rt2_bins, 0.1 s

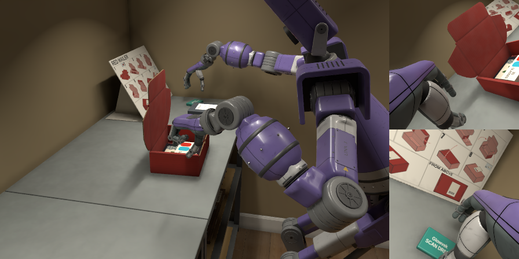R 629 -555 889, 0 0 -100, 96 -29 0, 73, tips 15 3 125, 21 90 125, 4 91 125, -13 91 122. L 459 300 963, 34 -16 -93, -84 39 -37, 21, tips 15 -22 125, 15 -73 125, 6 -44 74, -10 -40 66. Base. Camera 217 1180 1385, 21 -90 -37, -97 -23 0

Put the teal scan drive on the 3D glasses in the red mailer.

0 128 128 120 128 128 127 61 128 128 128 128 128 128 128 128 128 128 128 128 128 128 128 128 128 128 197 128 128 128 128 128 128 128 128 128 128 128 128 128 128 128
